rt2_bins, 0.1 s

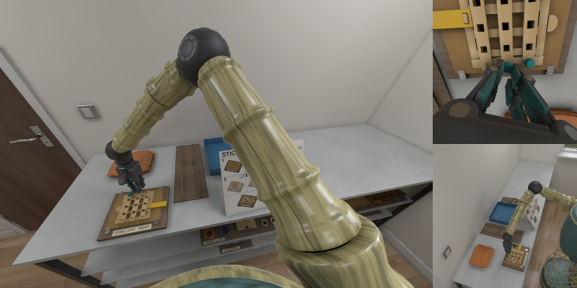R 662 226 913, 0 -1 -100, 42 91 -1, 15. Base. Camera 134 -24 1501, 77 -21 -60, -27 -96 0

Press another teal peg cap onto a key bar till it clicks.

0 128 128 127 128 128 128 254 128 128 128
